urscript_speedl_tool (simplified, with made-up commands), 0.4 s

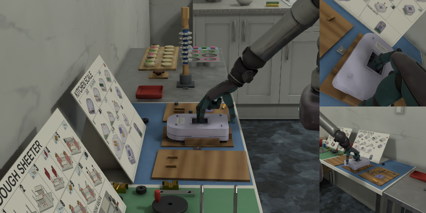R 175 578 1526, -1 100 0, -100 -1 8, 86, tips 14 -4 124, 24 97 126, 6 98 125, -10 40 66, -21 39 59. Base. Camera 641, -1 33 94, 100 2 0

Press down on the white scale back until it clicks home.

speedl(in_tool([0.000, 0.007, 0.008, 0.02, 0.00, 0.00]), a=5)
rq_move(25)
set_thumb([0.000, 0.000, 0.000])
set_index([0.000, 0.000, 0.000])
set_middle([0.000, 0.000, 0.000])
set_ring([0.000, 0.000, 0.000])
set_little([0.000, 0.000, 0.000])
set_base([0.000, 0.000, 0.000])
